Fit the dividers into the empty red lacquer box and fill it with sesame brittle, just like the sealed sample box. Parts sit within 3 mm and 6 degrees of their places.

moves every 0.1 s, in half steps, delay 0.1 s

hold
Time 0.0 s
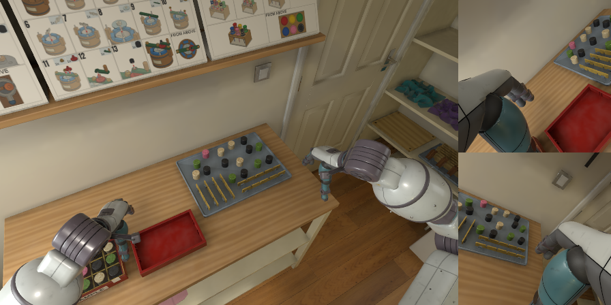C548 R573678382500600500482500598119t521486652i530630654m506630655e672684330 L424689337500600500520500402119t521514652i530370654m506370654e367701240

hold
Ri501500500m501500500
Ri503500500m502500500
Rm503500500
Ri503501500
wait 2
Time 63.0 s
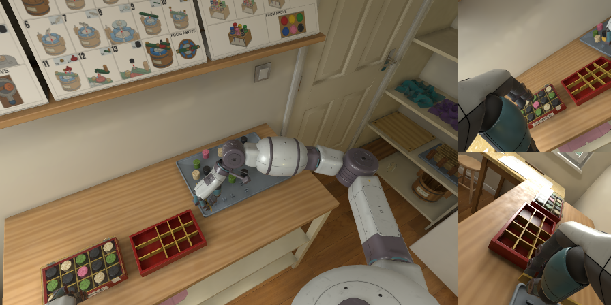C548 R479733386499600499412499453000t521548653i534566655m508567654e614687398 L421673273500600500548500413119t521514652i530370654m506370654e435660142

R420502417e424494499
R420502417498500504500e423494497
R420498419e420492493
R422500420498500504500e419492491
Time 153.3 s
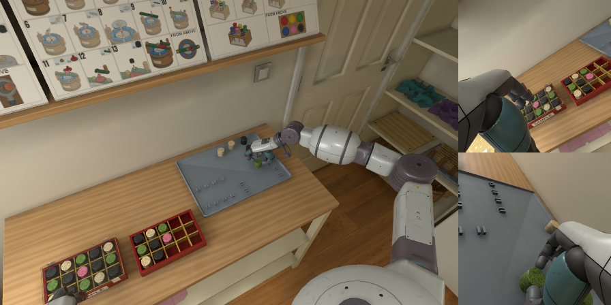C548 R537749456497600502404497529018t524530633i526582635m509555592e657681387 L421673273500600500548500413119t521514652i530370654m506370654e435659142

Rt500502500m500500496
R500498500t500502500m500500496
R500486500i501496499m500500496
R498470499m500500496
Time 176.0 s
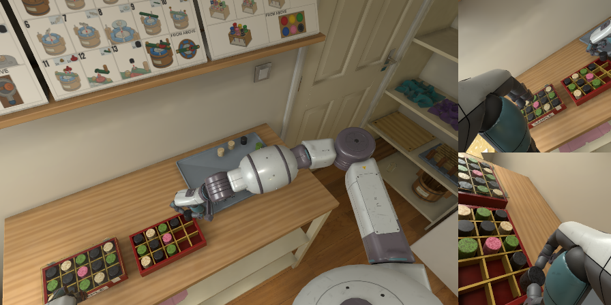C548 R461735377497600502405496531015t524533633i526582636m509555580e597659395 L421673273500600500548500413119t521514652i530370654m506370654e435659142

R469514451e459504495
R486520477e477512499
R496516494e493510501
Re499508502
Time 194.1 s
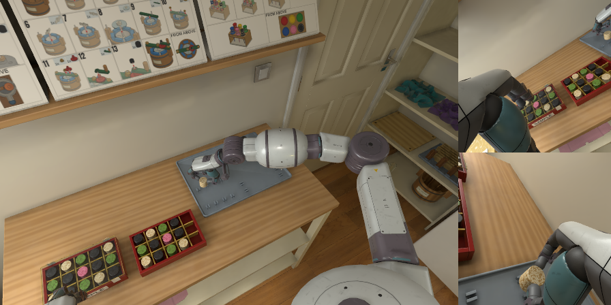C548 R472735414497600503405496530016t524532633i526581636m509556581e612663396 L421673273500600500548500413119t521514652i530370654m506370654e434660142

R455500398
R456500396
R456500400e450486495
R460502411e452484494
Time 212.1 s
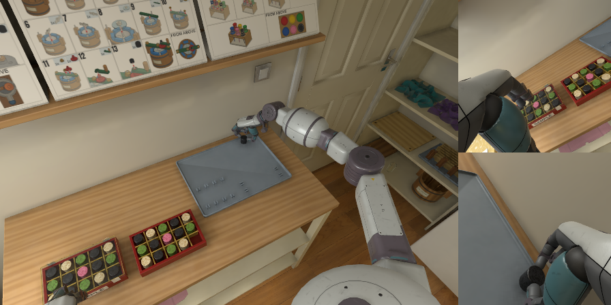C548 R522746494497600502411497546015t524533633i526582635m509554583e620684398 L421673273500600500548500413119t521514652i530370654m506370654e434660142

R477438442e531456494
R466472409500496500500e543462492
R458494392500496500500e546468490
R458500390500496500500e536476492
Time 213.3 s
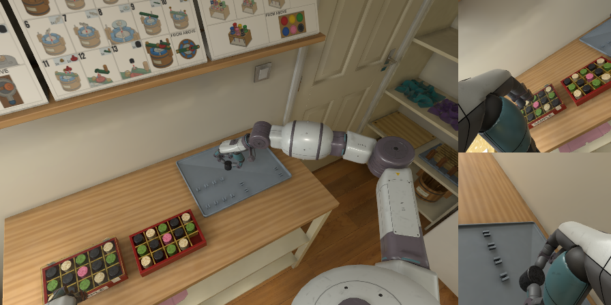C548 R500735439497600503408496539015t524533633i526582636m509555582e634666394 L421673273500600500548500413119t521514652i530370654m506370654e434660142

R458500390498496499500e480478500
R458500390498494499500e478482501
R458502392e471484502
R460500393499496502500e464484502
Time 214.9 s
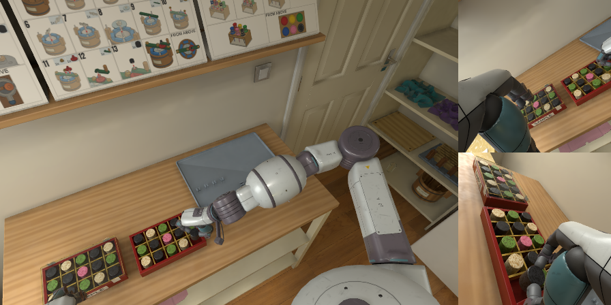C548 R470738361496600502405496530015t524533633i526582636m509555582e601657395 L421673273500600500548500413119t521514652i530370654m506370654e434660142

hold
hold
R500510500
R499522502
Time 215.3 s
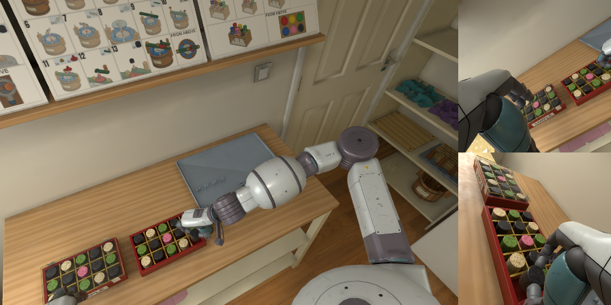C548 R470739361496600502405495530015t524533633i526582636m509555582e601657395 L421673273500600500548500413119t521514652i530370654m506370654e434660142

R499534502
R500536500e494518504
R500532500e497512503
R500522500 Le501500498
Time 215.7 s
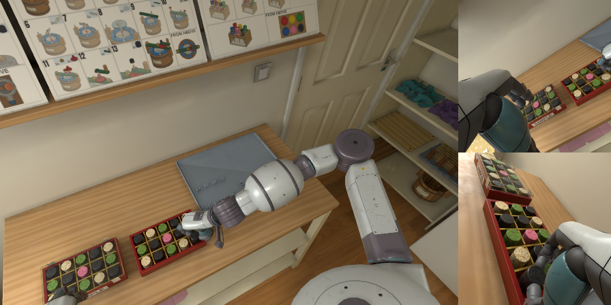C548 R470745361496600502405496530015t524533633i526582636m509555582e600661396 L421673273500600500548500413119t521514652i530370654m506370654e434660142

hold
R500502500
hold
hold
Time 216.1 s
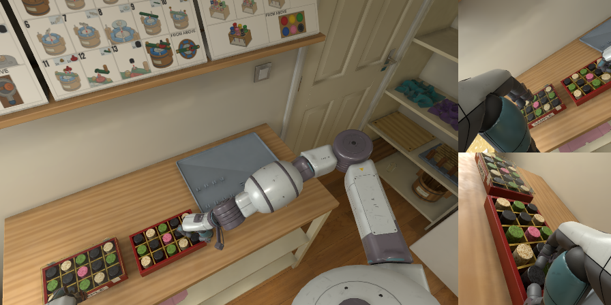C548 R470747361496600502405495530015t524533633i526582636m509555582e599662396 L421673273500600500548500413119t521514652i530370654m506370654e434660142

Rt501501500i500496499m500500499
Rt500501500i500499500
Rt500499500i500501500m500500501
Rm500500501
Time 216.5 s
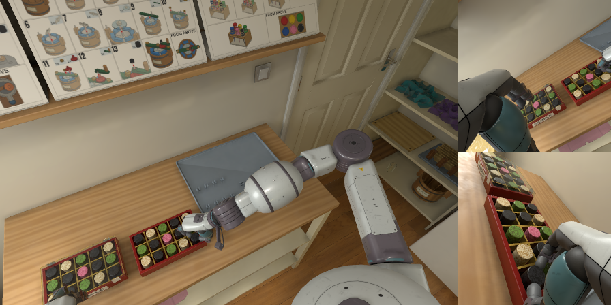C548 R470747361496600502405496530015t524533633i526583636m509555581e599662396 L421673273500600500548500413119t521514652i530370654m506370654e434660142

Rt500498500i500500499
R500500500t500498500i500501499
R500494500t500496501i500503500
R500486500t500491503i499508500m500500503
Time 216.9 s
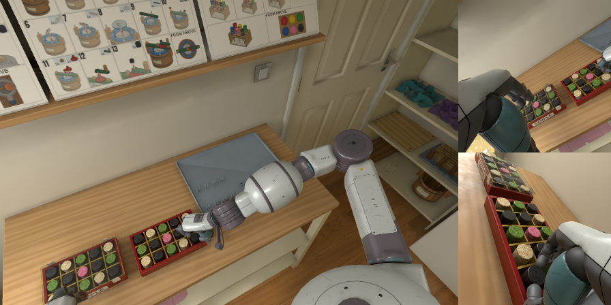C548 R470747361496600502405496530018t524531632i526584635m509555582e599662396 L421673273500600500548500413119t521514652i530370654m506370654e434660142

R500474500t500492501i499508500m500499507
R501460503t500496500m500500507
R498434514499500497500t500500499i500501500m500500507
R495414533500500496500e515446487
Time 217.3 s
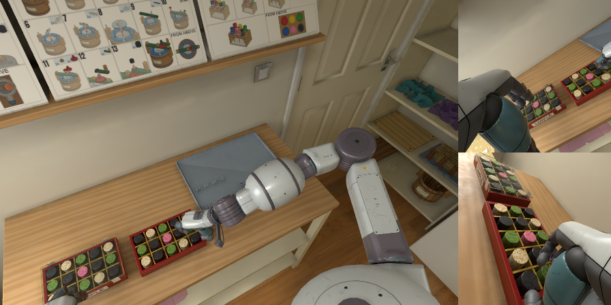C548 R470741361496600502405496530029t524523634i525592635m509554589e600659395 L421673273500600500548500413119t521514652i530370654m506370654e434660142

R491410560500500496500e517448486
R489420580m500500501e520462489
R490436587499500497500e514480493
R491446581499500497500m500500501e509486495
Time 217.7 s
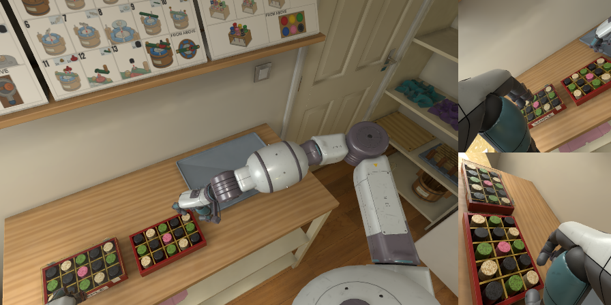C548 R468724374499600502405498530028t524524633i525591636m509554592e604650393 L421673273500600500548500413119t521514652i530370654m506370654e434660142

R492464558
R494476534
R498490514
hold
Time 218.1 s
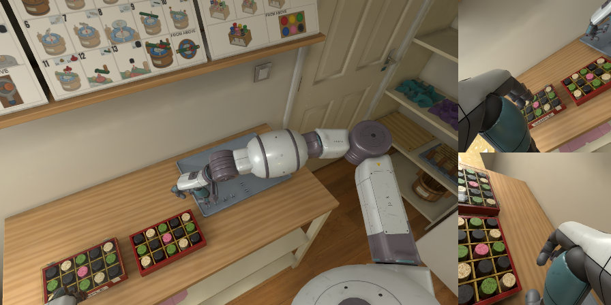C548 R467717385500600501405500530028t524524633i525591636m509554593e605648392 L421673273500600500548500413119t521514652i530370654m506370654e434660142

hold
hold
hold
hold
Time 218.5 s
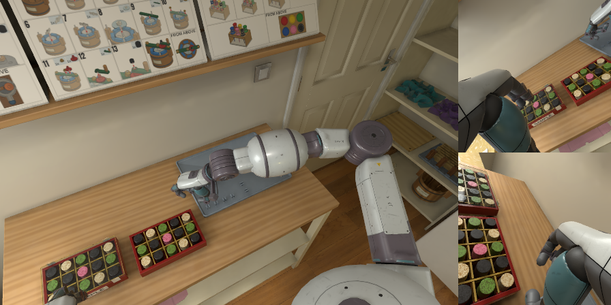C548 R467717385500600501405499530028t524524633i525591636m509554593e605648392 L421673273500600500548500413119t521514652i530370654m506370654e434660142

hold
hold
hold
hold
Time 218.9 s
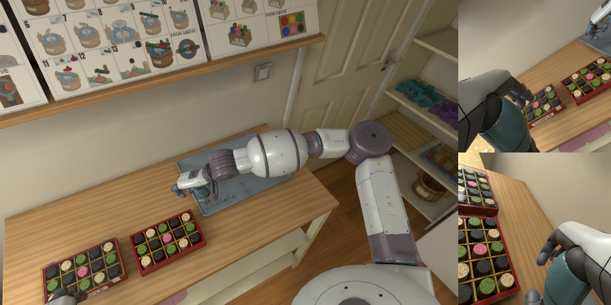C548 R467717385500600501405499530028t524524633i525591636m509554593e605648392 L421673273500600500548500413119t521514652i530370654m506370654e434660142

done
